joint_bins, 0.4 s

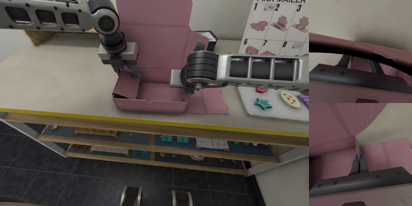R joints 83 31 -92 116 -136 84 -93, 487 -68 46, 63 2 -78, 3 -100 -1, 2. L joints 109 37 -111 102 91 -69 63, 499 143 76, 26 -5 -96, -1 -100 5, 51. Torso joints 351. Base. Head 5 50. Camera 116 7 369, 64 6 -77, 9 -100 0

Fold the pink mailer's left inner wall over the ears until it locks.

133 126 135 116 153 128 113 0 128 128 128 128 128 128 128 116 128 128 128 128 128 128
